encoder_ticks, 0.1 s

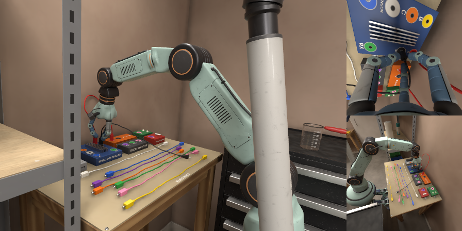R joints 1 25 70 -3 58 14, 625 -26 74, 25 -6 -97, 94 -23 26, 21, tips 0 -19 147, 16 9 147, -16 9 147. Torso joints 127. Base. Camera -112 595 356, 53 -83 -19, -83 -55 8
2062,2337,2845,2011,2710,2208,21,0,-19,147,16,9,147,-16,9,147,127,0,0,2048

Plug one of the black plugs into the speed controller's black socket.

2078,2426,2668,2056,2898,2178,11,0,-13,147,12,6,147,-10,6,147,127,0,0,2048
